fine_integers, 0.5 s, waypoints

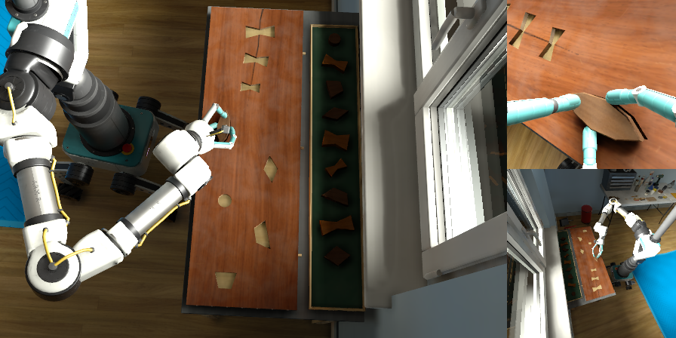R 462 -47 54, 20 61 -76, 3 -78 -62, 34, tips 0 -20 198, 23 11 199, -22 10 199. Base. Camera 660 -573 1377, -6 30 -95, 98 22 0
46203,-4722,5413,-24577,531,-2536,3405,0,-2032,19807,2294,1089,19903,-2221,1048,19923,0,0,0

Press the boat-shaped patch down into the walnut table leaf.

46281,-4747,4534,-24566,546,-2567,3898,0,-2832,19907,2400,1389,19905,-2412,1325,19922,1,6,0
